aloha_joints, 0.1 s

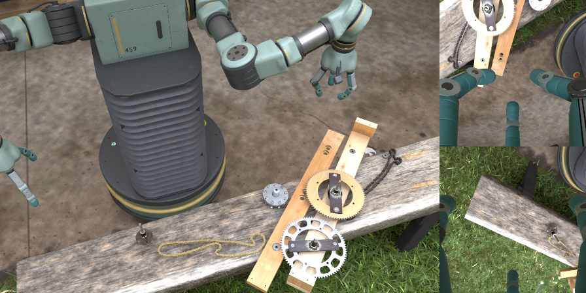R joints 116 67 -110 105 -116 111 90, 440 -402 341, 0 0 -100, 0 100 0, 142, tips 0 -82 147, 71 41 147, -71 41 147. L joints 94 -7 71 100 30 139 122, 417 466 388, 0 0 -100, 0 -100 0, 50, tips 0 33 147, 28 -16 146, -28 -16 146. Torso joints 128. Camera 1134 -75 1196, -60 18 -78, 29 96 -1
[1.634, -0.116, 1.243, 1.741, 0.527, 2.419, 2.134, 0.35, 0.000, 0.033, 0.147, 0.028, -0.016, 0.146, -0.028, -0.016, 0.146, 2.032, 1.171, -1.928, 1.837, -2.017, 1.941, 1.577, 1.00, 0.000, -0.082, 0.147, 0.071, 0.041, 0.147, -0.071, 0.041, 0.147, 0.128]

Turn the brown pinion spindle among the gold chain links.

[1.635, -0.113, 1.244, 1.742, 0.527, 2.418, 2.132, 0.35, 0.000, 0.033, 0.147, 0.028, -0.017, 0.147, -0.028, -0.017, 0.147, 2.036, 1.171, -1.928, 1.840, -2.017, 1.945, 1.578, 1.00, 0.000, -0.082, 0.147, 0.071, 0.041, 0.147, -0.071, 0.041, 0.147, 0.128]
